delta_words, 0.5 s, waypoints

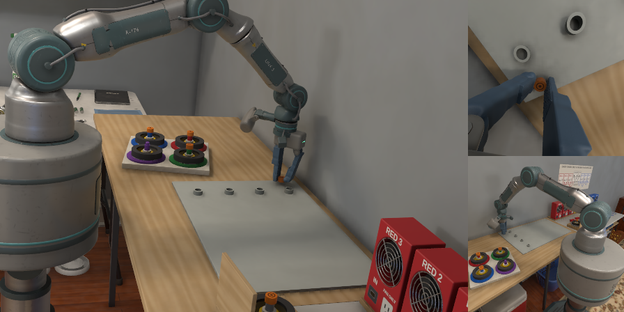R 206 646 1677, 0 100 0, -89 0 46, 20. Base. Camera 676, 4 33 94, 99 -11 0

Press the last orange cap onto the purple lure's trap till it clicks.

R left 53 up 76 away 10 cw 3 close 20 B500500500
